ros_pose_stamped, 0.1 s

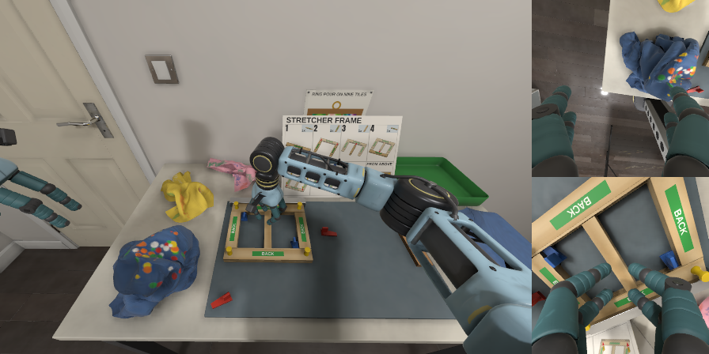R 503 -68 875, 1 0 -100, 62 79 0, 19, tips 19 -18 131, 19 17 131, -19 18 131, -19 -18 131. L 399 373 1082, 0 0 -100, 0 -100 0, 112, tips 19 66 131, 19 -66 131, -19 -66 131, -19 66 131. Base. Camera 137 -10 1357, 74 -11 -66, -14 -99 0
right_pose: {position: {x: 0.5027, y: -0.0678, z: 0.8755}, orientation: {x: 0.326, y: 0.945, z: 0.000, w: 0.003}}
right_gripper: {position: 0.0189}
right_thumb: {thumb_x: 0.0188, thumb_y: -0.0179, thumb_z: 0.1314}
right_index: {index_x: 0.0186, index_y: 0.0172, index_z: 0.1312}
right_middle: {middle_x: -0.0186, middle_y: 0.0175, middle_z: 0.1312}
right_ring: {ring_x: -0.0186, ring_y: -0.0177, ring_z: 0.1313}
left_pose: {position: {x: 0.3993, y: 0.3728, z: 1.0820}, orientation: {x: 1.000, y: 0.000, z: -0.001, w: 0.001}}
left_gripper: {position: 0.1117}
left_thumb: {thumb_x: 0.0186, thumb_y: 0.0661, thumb_z: 0.1310}
left_index: {index_x: 0.0186, index_y: -0.0661, index_z: 0.1310}
left_middle: {middle_x: -0.0186, middle_y: -0.0661, middle_z: 0.1310}
left_ring: {ring_x: -0.0186, ring_y: 0.0661, ring_z: 0.1310}
base: {forward: 0.0000, left: 0.0000, turn_left: 0.000}

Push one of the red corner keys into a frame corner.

right_pose: {position: {x: 0.4952, y: -0.0981, z: 0.8750}, orientation: {x: 0.423, y: 0.906, z: -0.001, w: 0.003}}
right_thumb: {thumb_x: 0.0188, thumb_y: -0.0180, thumb_z: 0.1313}
right_index: {index_x: 0.0186, index_y: 0.0173, index_z: 0.1311}
right_middle: {middle_x: -0.0186, middle_y: 0.0167, middle_z: 0.1313}
right_ring: {ring_x: -0.0186, ring_y: -0.0178, ring_z: 0.1313}
left_pose: {position: {x: 0.3992, y: 0.3729, z: 1.0821}, orientation: {x: 1.000, y: 0.000, z: -0.001, w: 0.000}}
